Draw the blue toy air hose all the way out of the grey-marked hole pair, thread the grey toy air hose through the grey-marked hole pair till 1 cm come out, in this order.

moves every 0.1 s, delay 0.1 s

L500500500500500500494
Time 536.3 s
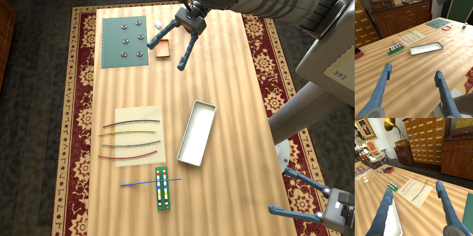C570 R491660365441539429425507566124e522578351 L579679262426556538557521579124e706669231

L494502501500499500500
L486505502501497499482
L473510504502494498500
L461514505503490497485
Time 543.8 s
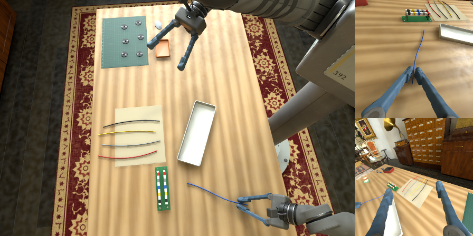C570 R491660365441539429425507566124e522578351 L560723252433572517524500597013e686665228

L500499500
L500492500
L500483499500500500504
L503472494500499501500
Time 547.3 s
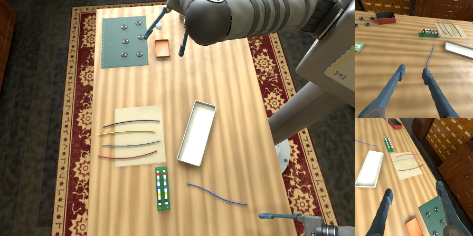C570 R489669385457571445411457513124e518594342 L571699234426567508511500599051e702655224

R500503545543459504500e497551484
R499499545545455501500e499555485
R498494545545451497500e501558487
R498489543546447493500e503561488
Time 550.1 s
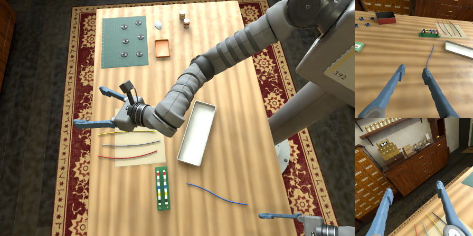C570 R436661319408532524532522592124e526680369 L571699234426567508511500599051e702655224

R511548472505482484500e489490522
R512546479505484484500e490490521
R513544484505486484500e491490519
R514541489505489485500e493491516
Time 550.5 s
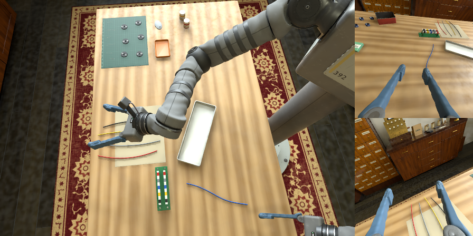C570 R439677310412546510516511598124e523677376 L571699234426567508511500599051e702655224

R514537493504491487500e494492514
R513533496504492488500e495493513
R512528498504493490500e496494511
R510523499503495491500e497495509
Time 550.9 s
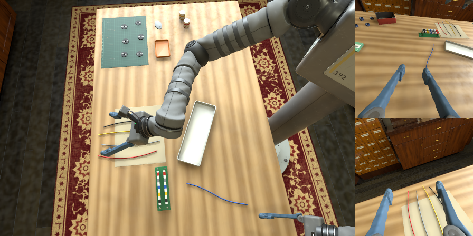C570 R444690308419558504507503600124e521675381 L571699234426567508511500599051e702655224

R508518500502496493500e497496506
R506512500e498497504
R504507500501499497500
R502503500
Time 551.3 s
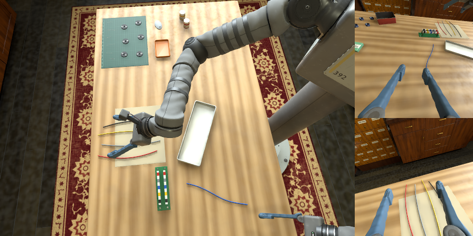C570 R446696307423564502503500600124e520673384 L571699234426567508511500599051e702655224

hold
hold
R496509500500500500475
R492520499500500500460
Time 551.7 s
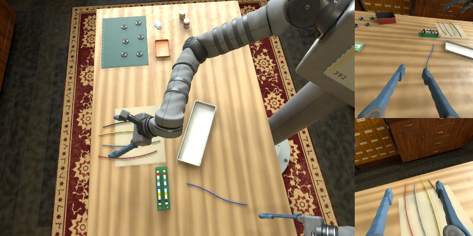C570 R447696307424564502503500600124e520673384 L571699234426567508511500599051e702655224

R489532499500500500460
R487537498500500500460
R487537499500500501460
R488534499500499501460e509511495
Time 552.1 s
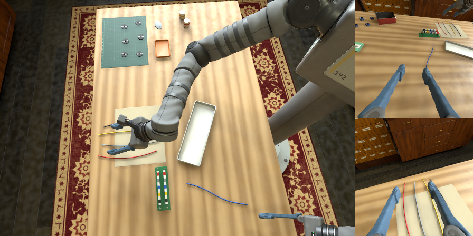C570 R443706307424565503503500600077e522677382 L571699234426567508511500599051e702655224

R490527499500499501460
R492521499499499500482
R496514499
hold
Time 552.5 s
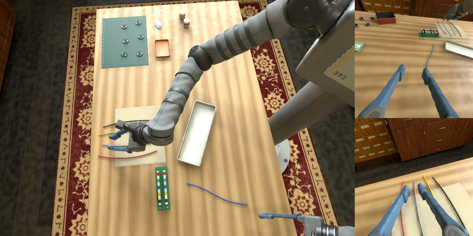C570 R440715307423564502502500600024e525680381 L571699234426567508511500599051e702655224

R500502500500500500500
hold
hold
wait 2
R500507499500500500495
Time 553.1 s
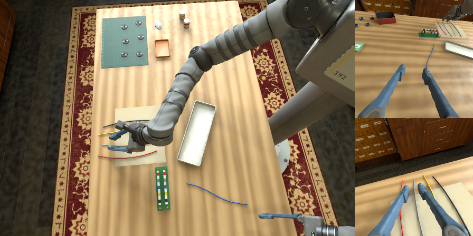C570 R439716307424564502502500600024e526681380 L571699234426567508511500599051e702655224

R500514499500500500492
R501518500
R501517500
R501513500
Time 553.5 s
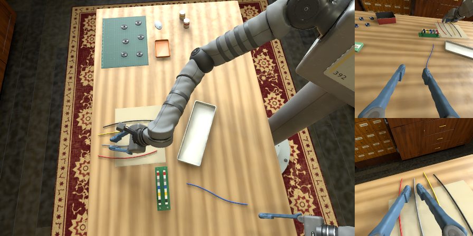C570 R439720307424565502503500600016e527682380 L571699234426567508511500599051e702655224

R501511500
R501507500
hold
hold
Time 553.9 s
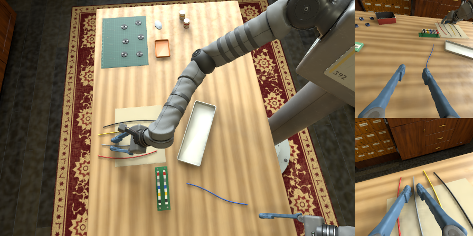C570 R440723307423564502503500600016e528684379 L571699234426567508511500599051e702655224

R501505500500500500492
R501505500500500500492
R501505500500500499492
hold
R501505499500500499490
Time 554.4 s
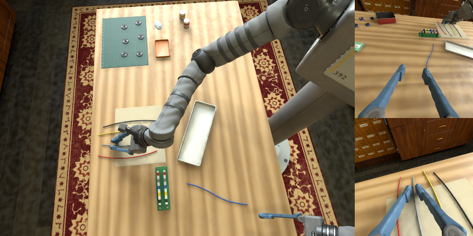C570 R440723307423564502503500600006e528684380 L571699234426567508511500599051e702655224

hold
hold
hold
hold
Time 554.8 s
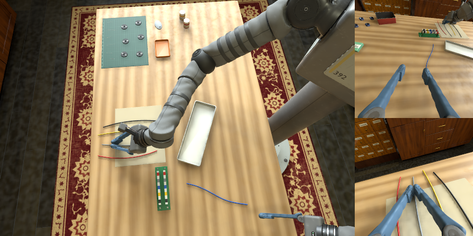C570 R440723307423564502503500600000e528684380 L571699234426567508511500599051e702655224

hold
R501497498500499500500
R501489498500497502500e496495507
R502475498500496503500
R502463499500495505500
R505454498499494505500
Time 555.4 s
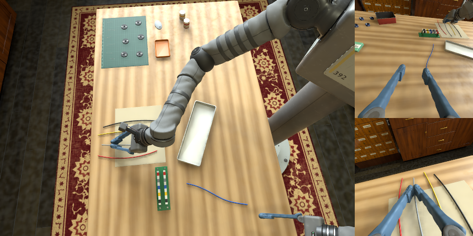C570 R440720306422563501500500600000e527683381 L571699234426567508511500599051e702655224

R509450497499493506500e490487520 L500500500
R514448497499492506500e489485521
R517449496500492506500e489484519
R520450496500492505500
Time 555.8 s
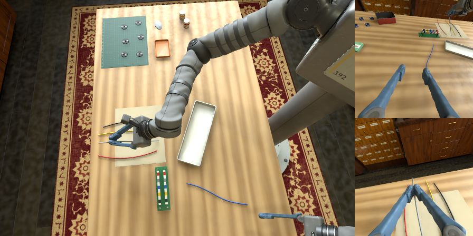C570 R443702305418557493492501600000e524679387 L571699234426567508511500599051e702655224

R520451495500492505500
R519454496499493504500
R517458496499493504500
R515464496500494503500e492486508
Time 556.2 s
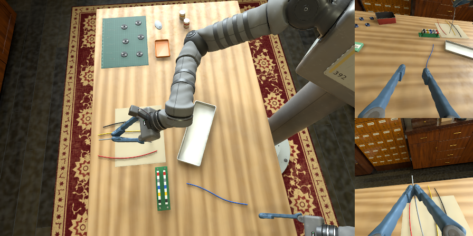C570 R449688304416553486484500599000e521674392 L571699234426567508511500599051e702655224

R513469497500495503500e492487506
R510475497500496503500
R508481498
R505488499
